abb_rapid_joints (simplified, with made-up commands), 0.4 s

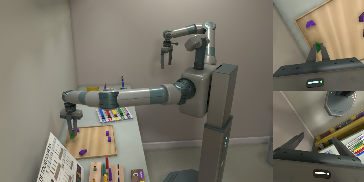R joints -18 132 29 116 -52 78 -141, 470 -358 304, 0 0 -100, 0 100 0, 128. L joints 104 62 -118 75 -80 76 -54, 625 586 50, 0 0 -100, -89 -45 0, 19. Torso joints 647. Base. Camera -452 1459 886, 52 -77 -38, -83 -56 0
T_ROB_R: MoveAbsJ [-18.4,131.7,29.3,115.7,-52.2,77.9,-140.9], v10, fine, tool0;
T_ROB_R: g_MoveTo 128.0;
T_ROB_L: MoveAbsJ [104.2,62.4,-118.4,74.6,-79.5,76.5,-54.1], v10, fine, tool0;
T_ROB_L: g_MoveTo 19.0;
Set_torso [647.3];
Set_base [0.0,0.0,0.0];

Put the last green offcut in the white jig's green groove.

T_ROB_R: MoveAbsJ [-18.5,131.6,29.3,115.7,-52.2,77.8,-140.9], v10, fine, tool0;
T_ROB_L: MoveAbsJ [106.4,60.5,-117.8,81.3,-80.1,77.9,-42.6], v150, fine, tool0;
T_ROB_L: g_MoveTo 0.0;
Set_base [0.0,0.1,0.0];
